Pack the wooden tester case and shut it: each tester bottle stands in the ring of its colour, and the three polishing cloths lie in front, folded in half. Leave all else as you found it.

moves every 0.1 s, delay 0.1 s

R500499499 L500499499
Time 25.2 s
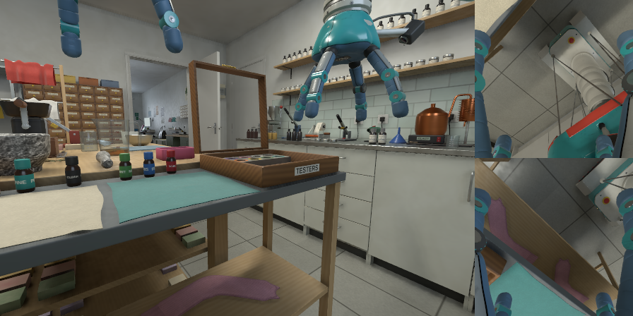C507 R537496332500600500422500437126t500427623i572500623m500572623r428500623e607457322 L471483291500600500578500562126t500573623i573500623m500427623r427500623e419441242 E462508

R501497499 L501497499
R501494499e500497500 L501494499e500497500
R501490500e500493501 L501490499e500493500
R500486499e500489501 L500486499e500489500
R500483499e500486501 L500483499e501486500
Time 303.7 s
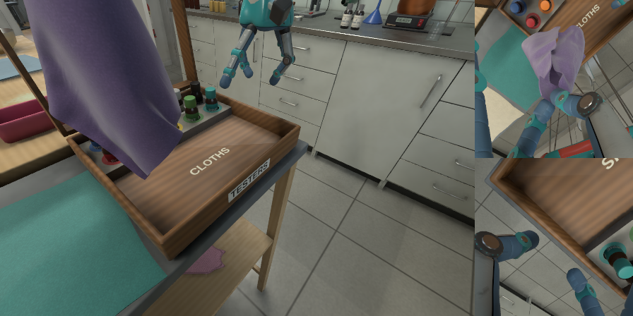C541 R510538348500600500424500564040t500474623i596500608m500526623r407500612e581486330 L464477308500600500570500571000t500505624i585500618m500492624r425500622e417440255 E471541

L501499499500516500500
L501499499500516500500
L501498499500516500500
L500498499500516500500
L500499499500516500500
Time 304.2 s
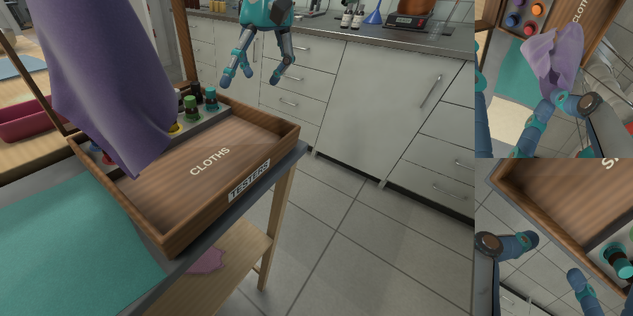C541 R510538348500600500424500564040t500474623i596500608m500526623r407500612e581486330 L464477309500600500588500547000t500505624i585500618m500492624r425500622e417440255 E471541

L500499499500516500500
L501499499500516500500
L501499499500515500500
L501498499500515500500
L500498499500516500500e500497499
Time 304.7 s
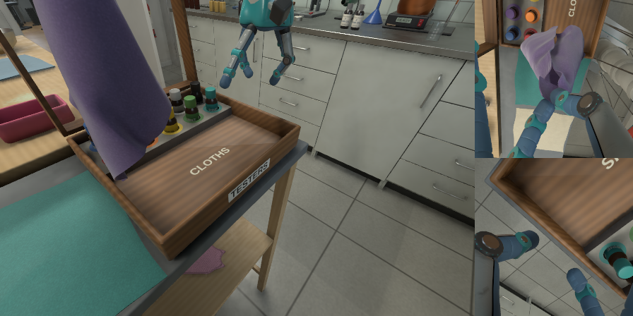C541 R510538348500600500424500564040t500474623i596500608m500526623r407500612e581486330 L464477309500600500598500519000t500505624i585500618m500492624r425500622e417441256 E471541

L500498499500516500500e500493497
L500498498500516500500
L501499499500515500500
L501499499500513500500
L501499499500510500500
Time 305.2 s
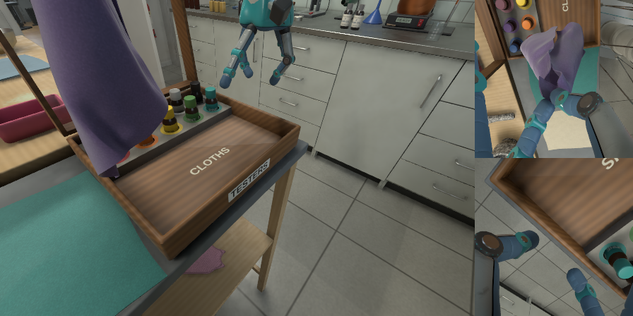C541 R510538348500600500424500564040t500474623i596500608m500526623r407500612e581486330 L464477309500600500599500489000t500505624i585500618m500492624r425500622e417440255 E471541

L500498499500507500500
hold
L501499499
hold
hold
hold
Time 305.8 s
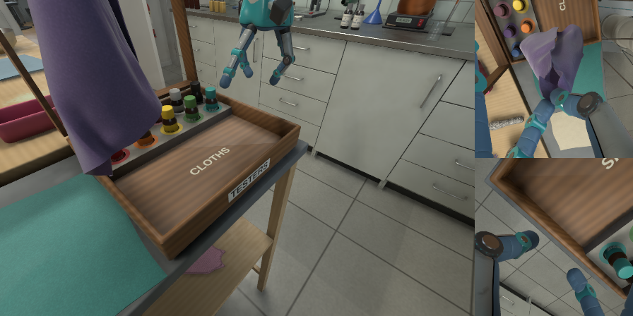C541 R510538348500600500424500564040t500474623i596500608m500526623r407500612e581486330 L464477309500600500598500481000t500505624i585500618m500492624r425500622e417440255 E471541

hold
hold
hold
hold
hold
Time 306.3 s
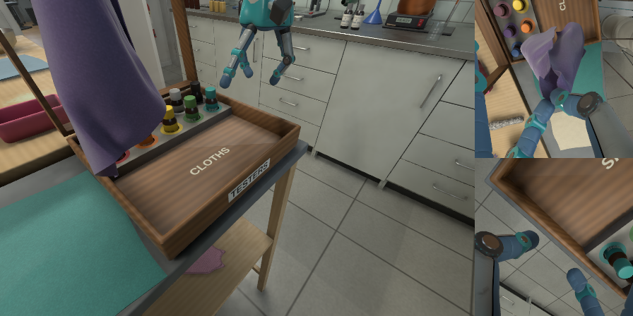C541 R510538348500600500424500564040t500474623i596500608m500526623r407500612e581486330 L464477309500600500598500481000t500505624i585500618m500492624r425500622e417440255 E471541

hold
hold
hold
hold
hold
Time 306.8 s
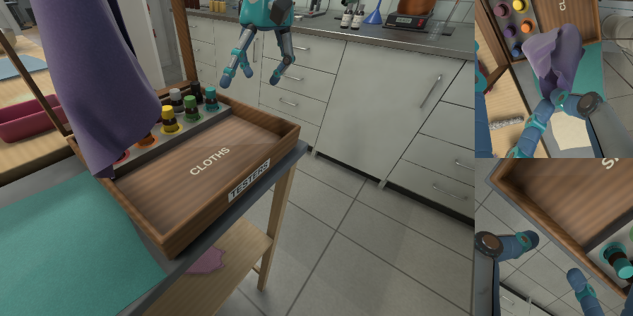C541 R510538348500600500424500564040t500474623i596500608m500526623r407500612e581486330 L464477309500600500598500481000t500505624i585500618m500492624r425500622e417440255 E471541

hold
hold
hold
hold
hold
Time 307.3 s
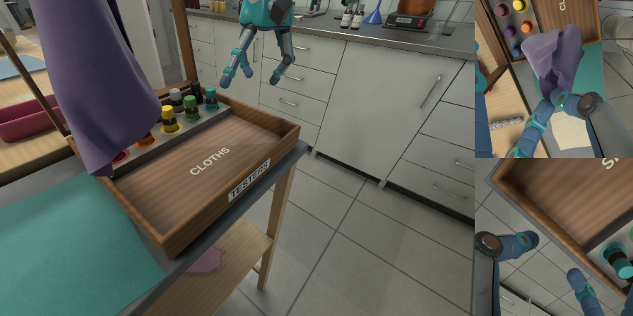C541 R510538348500600500424500564040t500474623i596500608m500526623r407500612e581486330 L464477309500600500598500481000t500505624i585500618m500492624r425500622e417440255 E471541

hold
hold
hold
hold
hold
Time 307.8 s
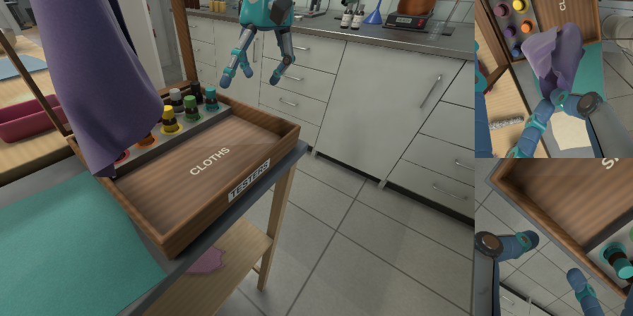C541 R510538348500600500424500564040t500474623i596500608m500526623r407500612e581486330 L464477309500600500598500481000t500505624i585500618m500492624r425500622e417440255 E471541

hold
hold
hold
R500497499t500501500m500498500
R500495498t500506498i499500501m500491497r497500498
R499493496498500502500t500503500i501500500m500497500r496500497
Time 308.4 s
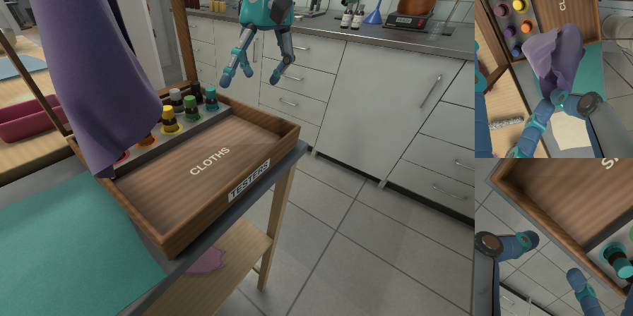C541 R510538348500600500424500564038t500474623i596500608m500526623r407500612e581486330 L464477309500600500598500481000t500505624i585500618m500492624r425500622e417440255 E471541

R499491495496501505500t500505498i499500501m500492497r497500498
R499490494494502508500t500498501i501500500m500502501r498500498
R499489494492502510500t500499501
R499489494491503511500
R499489494490503512500
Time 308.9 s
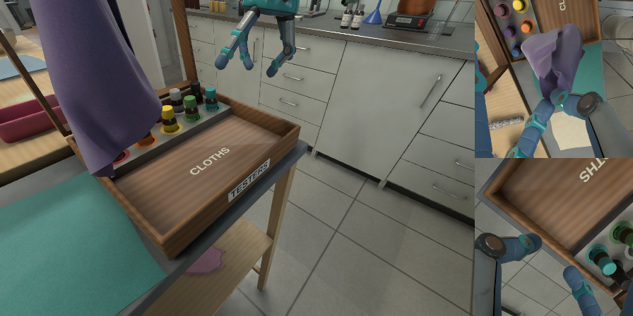C541 R509533345487599490425497567032t500477623i597500608m500522623r404500609e584486329 L464477309500600500598500481000t500505624i585500618m500492624r425500622e417440255 E471541

R498489494490503512500
R497490494491503512500
R497491493491503511500e512503495
R497491492490503511500
R496492492490502512500
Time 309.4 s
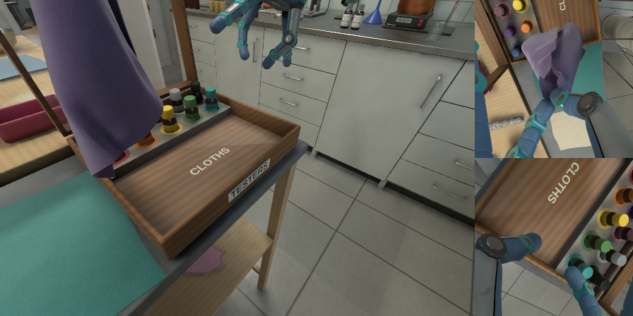C541 R507528342465590474430494572033t500477623i597500608m500523623r404500608e591488326 L464477309500600500598500481000t500505624i585500618m500492624r425500622e417440255 E471541

R495494492491502512500
R495495492491503512500
R494496491491503512500
R494497491490503511500
R493497491490503511500
